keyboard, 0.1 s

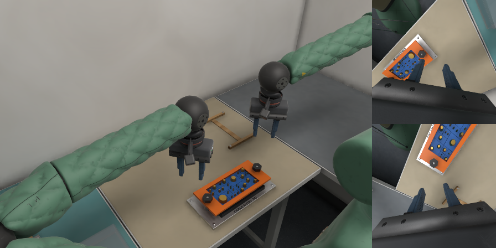R 247 677 826, 0 100 0, -99 0 15, 46. L 6 674 645, 0 100 0, -96 0 28, 46. Camera 1653, -1 61 79, 100 1 0

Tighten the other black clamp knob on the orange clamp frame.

R> d1 r5 w4 L> a4 r5
